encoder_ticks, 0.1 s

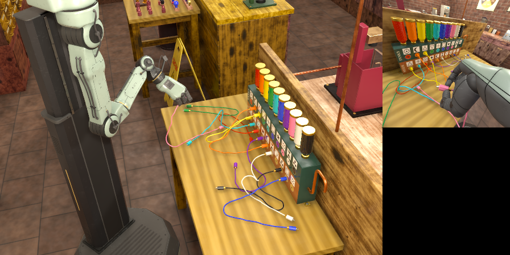R joints -99 -6 121 -42 -100 100, 161 413 230, 4 40 -91, 99 -11 -1, 1, tips 21 41 128, 24 68 131, 8 54 76, -14 52 67. Torso joints 798. Base. Camera 1251 -811 1331, -52 60 -61, 78 62 -6
919,1979,3424,1568,913,3191,1,21,41,128,24,68,131,8,54,76,-14,52,67,798,0,0,2048

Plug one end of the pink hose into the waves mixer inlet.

956,1901,3498,1575,940,3168,0,25,62,117,29,48,118,8,55,75,-14,52,67,798,0,0,2048
